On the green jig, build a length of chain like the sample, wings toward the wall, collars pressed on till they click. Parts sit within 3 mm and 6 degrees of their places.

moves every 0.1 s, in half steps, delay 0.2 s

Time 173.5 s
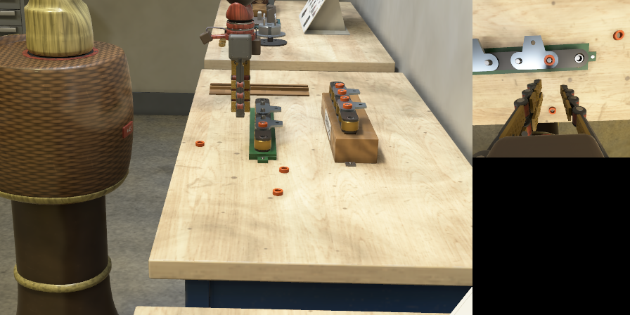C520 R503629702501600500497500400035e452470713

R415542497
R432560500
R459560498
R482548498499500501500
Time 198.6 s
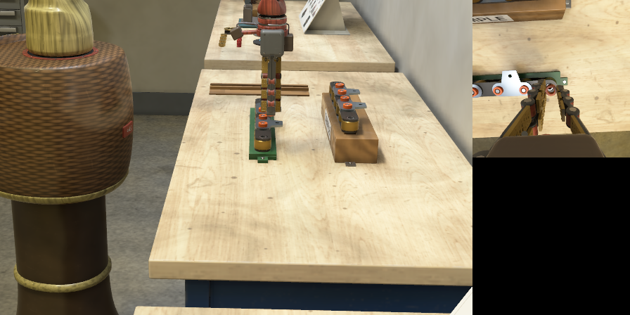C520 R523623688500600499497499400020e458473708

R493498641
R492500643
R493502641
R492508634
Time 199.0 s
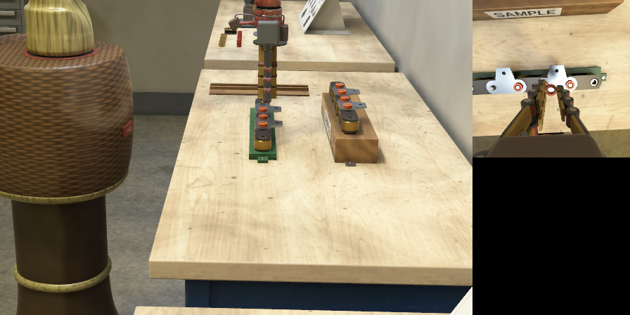C520 R522623717500600499497499400020e457471722

R494520619
R495532583
R497540545
R497528514
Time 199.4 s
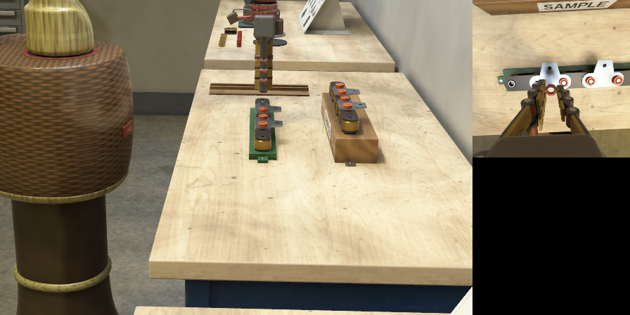C520 R521626743500600498497498400020e458473735

R499510501503500500500
hold
hold
hold
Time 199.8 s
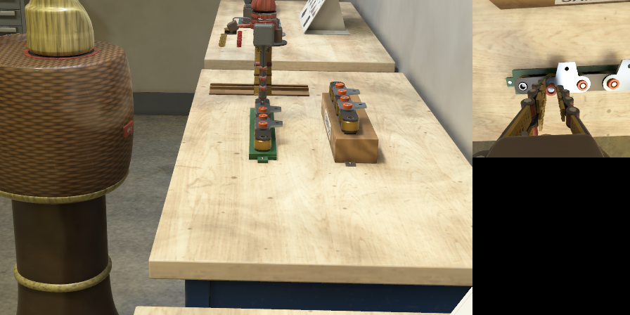C520 R521632749500600500497500400020e461476738

hold
hold
R499496496
hold
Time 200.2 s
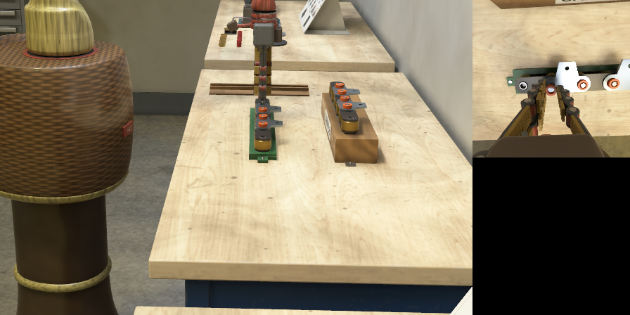C520 R521631749500600500497500400020e461476738

hold
hold
hold
R499500499
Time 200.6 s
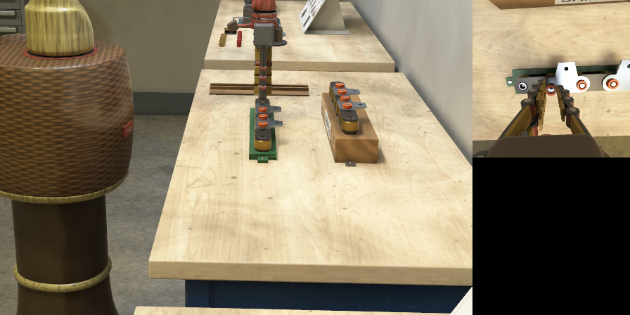C520 R521631749500600500497500400020e461476738

R500504497
R500508497
R497508497
R496510499
R496510499
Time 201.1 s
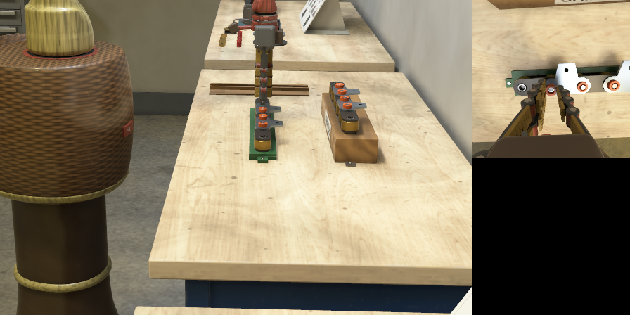C520 R522633749500600500497500400020e462477738

R499510499
R499508499
R497508497
R496512499
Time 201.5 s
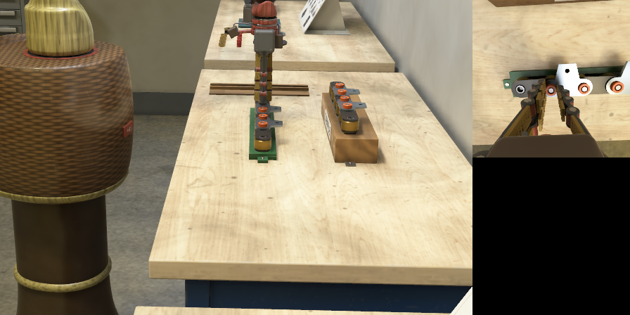C520 R522635749500600500497500400020e464479738

R496516499
R496522499
R496526499
hold
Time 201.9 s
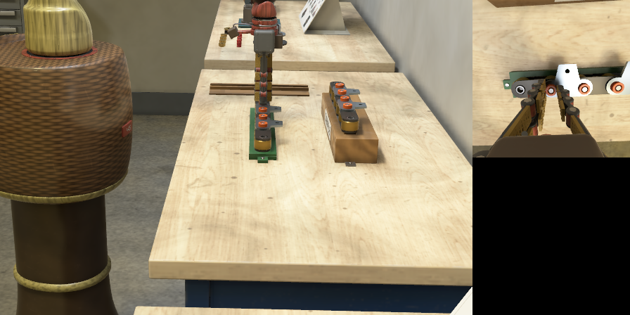C520 R522635749500600500497500400020e464479738

hold
hold
hold
R496504499
R496494499
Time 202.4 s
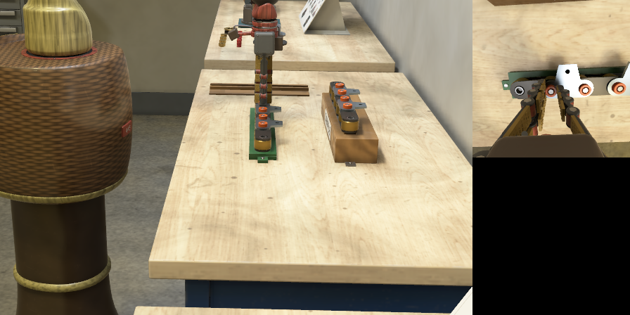C520 R522637749500600500497500400020e465480739

R496492499
hold
hold
hold
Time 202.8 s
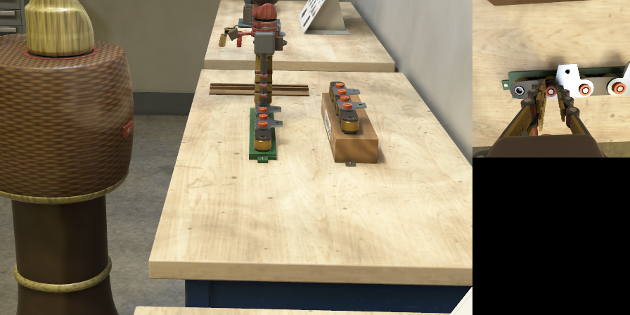C520 R522637749500600500497500400020e465480738

hold
R499494499500500500510
R499496499
hold
R499492499
R497476500
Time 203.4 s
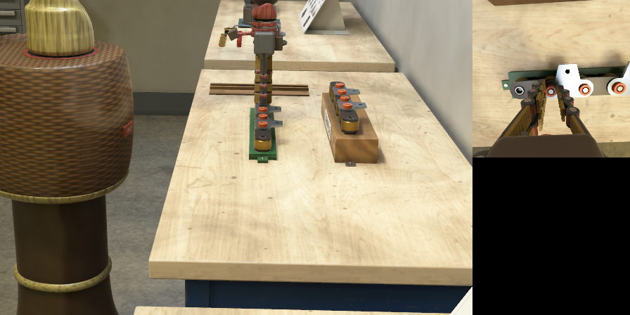C520 R522637749500600500497500400020e464479739

R496456499500500500538
R496432499
R496418499
R499410499
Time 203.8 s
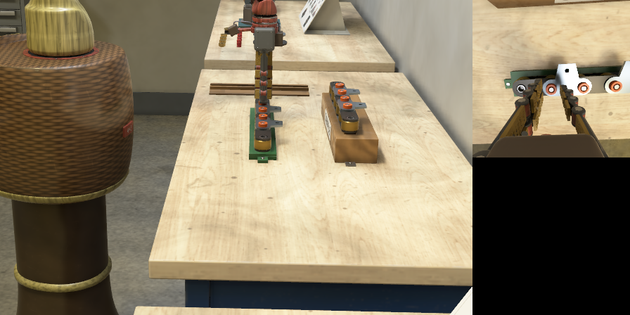C520 R522633749500600500497500400037e462477738

R499414499
R499426499
R500444500
R497468500
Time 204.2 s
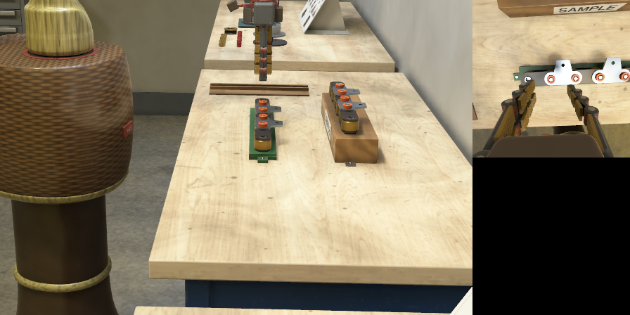C520 R521616749500600500497500400060e453468736

R499486499
hold
hold
hold
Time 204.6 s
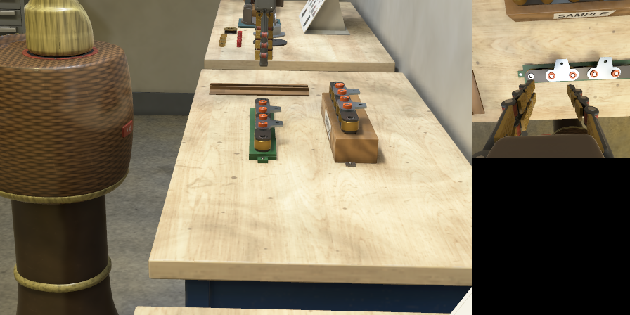C520 R522609749500600500497500400060e449465736

hold
hold
R496496499
hold
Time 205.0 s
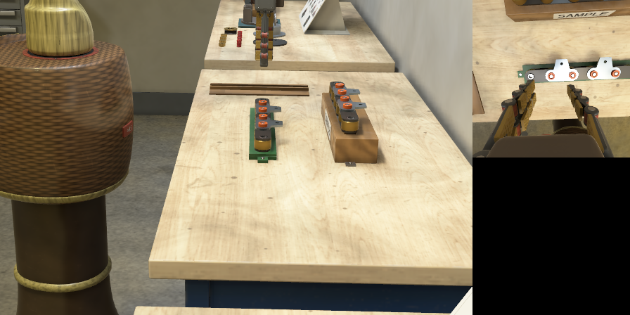C520 R522609749500600500497500400060e449465736

hold
hold
hold
hold
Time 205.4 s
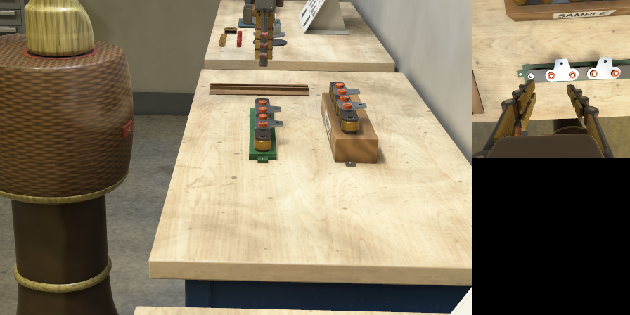C520 R522609749500600500497500400060e449465736

done
